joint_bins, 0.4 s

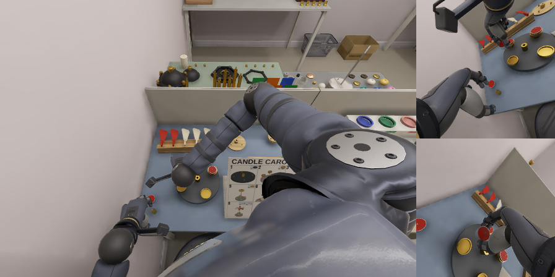R joints 62 30 -116 109 15 -81 122, 426 -121 886, 0 0 -100, 95 -30 0, 31, tips 15 22 124, 24 68 125, 7 69 125, -10 41 57, -21 41 52. L joints -13 16 -35 121 -4 -65 16, 341 56 905, 0 0 -100, -91 42 0, 52, tips 15 -13 125, 24 -80 126, 6 -80 125, -10 -41 66, -21 -39 59. Torso joints 875. Base. Head -35 55. Camera 109 -42 1575, 46 -33 -82, -58 -81 0

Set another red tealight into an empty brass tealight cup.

107 148 107 161 92 104 158 45 128 128 128 128 128 128 128 128 128 128 128 128 128 128 128 128 128 128 128 128 128 128 139 128 128 128 128 128 128 128 128 128 128 128 128 128 128 128 128 128 128 128 128 128
